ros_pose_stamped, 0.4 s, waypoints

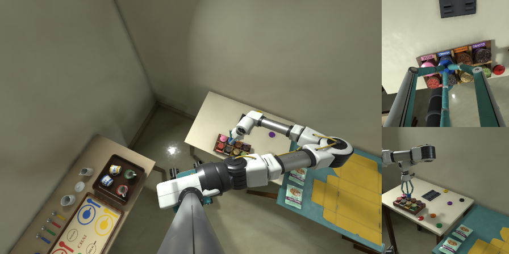R 239 -389 110, 0 0 -100, -98 -18 0, 8, tips 0 -8 198, 11 7 199, -9 5 199. Base. Camera 32 -26 1142, 35 -9 -93, -25 -97 -1
pose: {position: {x: 0.2385, y: -0.3887, z: 0.1104}, orientation: {x: 0.768, y: -0.640, z: 0.001, w: 0.001}}
gripper: {position: 0.0079}
thumb: {thumb_x: 0.0000, thumb_y: -0.0079, thumb_z: 0.1985}
index: {index_x: 0.0113, index_y: 0.0068, index_z: 0.1986}
middle: {middle_x: -0.0086, middle_y: 0.0051, middle_z: 0.1989}
base: {forward: 0.0000, left: 0.0000, turn_left: 0.000}

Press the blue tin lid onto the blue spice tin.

pose: {position: {x: 0.2394, y: -0.3885, z: 0.0827}, orientation: {x: 0.768, y: -0.640, z: 0.000, w: 0.001}}
gripper: {position: 0.0000}
thumb: {thumb_x: 0.0000, thumb_y: 0.0039, thumb_z: 0.1942}
index: {index_x: -0.0050, index_y: -0.0029, index_z: 0.1917}
middle: {middle_x: 0.0081, middle_y: -0.0024, middle_z: 0.1919}
base: {forward: 0.0000, left: 0.0001, turn_left: 0.000}
